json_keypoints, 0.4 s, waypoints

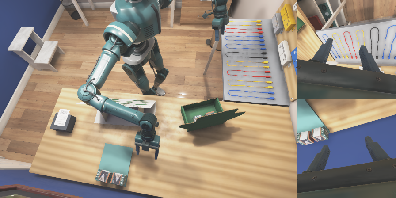R 434 -621 219, 18 -53 -83, 95 32 0, 81. L 468 201 254, 32 -16 -93, 11 99 -13, 62. Base. Camera 552 -628 1035, -30 29 -91, 85 51 -11
{"right": {"points": [412.5, -556.7, 318.4, 385.6, -636.5, 219.0, 481.9, -604.5, 219.1]}, "left": {"points": [429.3, 219.9, 366.5, 472.3, 241.3, 249.1, 463.6, 160.6, 259.8]}, "base": [0.0, 0.0, 0.000]}

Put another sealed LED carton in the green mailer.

{"right": {"points": [323.7, -657.0, 274.2, 292.3, -735.1, 174.8, 390.4, -709.5, 175.4]}, "left": {"points": [428.8, 219.8, 366.7, 471.8, 241.3, 249.4, 463.2, 160.5, 260.1]}, "base": [0.0, 0.1, 0.000]}
